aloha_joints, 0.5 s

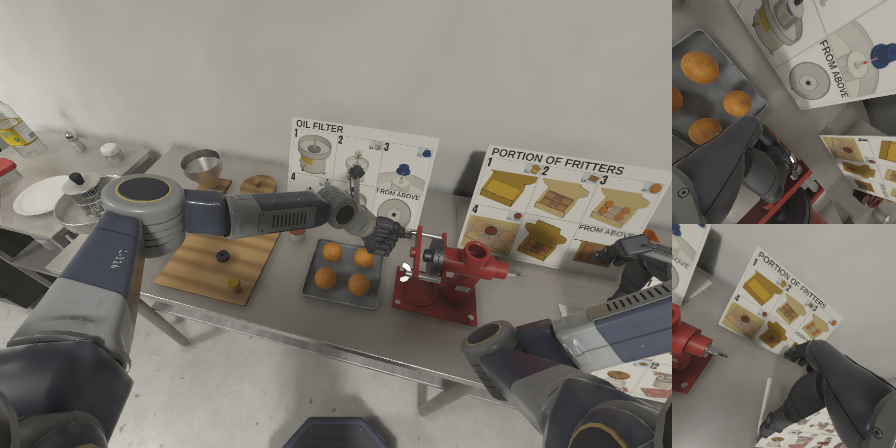R joints 22 37 39 116 -1 -114 -37, 357 -476 1071, 0 0 -100, 91 -42 0, 96, tips 15 -12 123, 21 106 124, 4 106 125, -13 107 122, -28 104 102. L joints 6 78 -107 66 99 -31 127, 534 -172 974, -5 -96 -28, -38 -24 89, 0, tips 21 -44 80, 17 -46 124, 6 -44 74, -10 -40 66, -22 -39 60. Torso joints 669. Base. Head 0 50. Camera 110 -1 1526, 64 0 -77, 0 -100 0
[0.107, 1.357, -1.865, 1.144, 1.727, -0.532, 2.217, 0.00, 0.021, -0.044, 0.080, 0.017, -0.046, 0.124, 0.006, -0.044, 0.074, -0.010, -0.040, 0.066, -0.022, -0.039, 0.060, 0.390, 0.638, 0.677, 2.019, -0.018, -1.998, -0.647, 1.00, 0.015, -0.012, 0.123, 0.021, 0.106, 0.124, 0.004, 0.106, 0.125, -0.013, 0.107, 0.122, -0.028, 0.104, 0.102, 0.669, 0.000, 0.000, 0.000, 0.002, 0.871]

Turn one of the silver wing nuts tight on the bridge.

[0.103, 1.411, -1.828, 1.143, 1.761, -0.587, 2.217, 0.00, 0.021, -0.044, 0.080, 0.017, -0.050, 0.125, 0.006, -0.044, 0.074, -0.010, -0.040, 0.066, -0.022, -0.039, 0.060, 0.390, 0.635, 0.680, 2.021, -0.015, -1.998, -0.648, 1.00, 0.015, -0.012, 0.123, 0.021, 0.106, 0.124, 0.004, 0.106, 0.125, -0.013, 0.107, 0.122, -0.028, 0.104, 0.102, 0.670, 0.000, 0.000, 0.000, 0.002, 0.871]
